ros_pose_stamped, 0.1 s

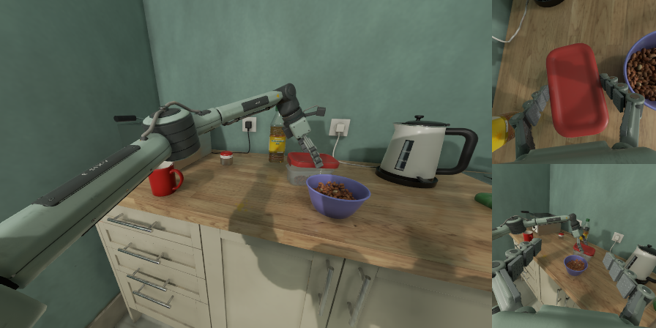R 362 -223 1235, 76 65 -7, 64 -76 -6, 116. L 763 -33 1009, 27 -47 -84, -94 -32 -12, 97. Head 17 20. Camera 157 28 1187, 90 28 -34, 30 -95 0
right_pose: {position: {x: 0.3620, y: -0.2229, z: 1.2350}, orientation: {x: -0.693, y: -0.233, z: -0.633, w: 0.253}}
right_gripper: {position: 0.1160}
left_pose: {position: {x: 0.7631, y: -0.0326, z: 1.0091}, orientation: {x: 0.771, y: -0.572, z: 0.256, w: 0.112}}
left_gripper: {position: 0.0966}
head: {pan: 0.302, tilt: 0.345}

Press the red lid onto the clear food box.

right_pose: {position: {x: 0.3620, y: -0.2227, z: 1.2348}, orientation: {x: -0.693, y: -0.233, z: -0.633, w: 0.253}}
left_pose: {position: {x: 0.7635, y: -0.0324, z: 1.0032}, orientation: {x: 0.772, y: -0.571, z: 0.256, w: 0.112}}
left_gripper: {position: 0.0868}
